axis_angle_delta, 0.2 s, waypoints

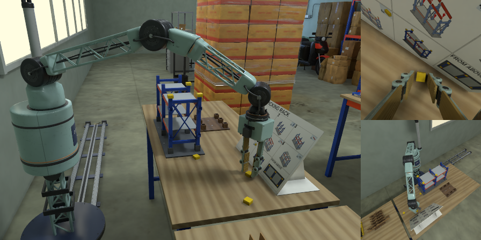R 888 -599 35, 0 0 -100, 35 -94 0, 40. Base. Camera 294 -1469 658, 28 89 -37, 96 -29 1

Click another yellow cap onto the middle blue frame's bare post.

position: 0.0 0.0 -0.7; rotation: -0.24 -0.45 -0.86 0.8; gripper: 4.1
base: 0.0 0.0 0.0
